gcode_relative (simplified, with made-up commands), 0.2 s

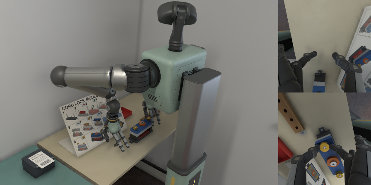R 311 -195 105, 0 0 -100, -97 24 0, 22, tips 0 -21 145, 23 85 142, 0 19 146, -23 79 145. L 289 155 93, 0 0 -100, 100 9 0, 42, tips 0 30 145, 23 -102 129, 0 -29 147, -23 -100 131. Base. Camera -600 1012 1018, 58 -69 -44, -74 -67 8

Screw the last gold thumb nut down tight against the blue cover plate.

T1 G91 G1 X0.0 Y0.0 Z0.0 A0.0 B0.0 C-20.5 S8.7
T1 M100 (thumb) 0.0 -9.3 3.1
T1 M100 (middle) 0.0 14.9 5.0
T1 M100 (ring) 0.0 3.9 -1.5
T2 G91 G1 X0.0 Y0.0 Z0.0 A0.0 B0.0 C0.0 S41.7
